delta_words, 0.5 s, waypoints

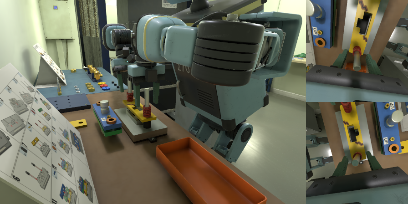R -95 217 738, 16 94 -31, -89 0 -45, 56. L -19 217 586, 0 100 -1, 89 0 45, 56. Base. Camera 1226, 0 35 94, 100 -1 0

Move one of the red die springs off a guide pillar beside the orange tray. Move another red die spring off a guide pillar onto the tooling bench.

R down 22 tipaway 0 L down 22
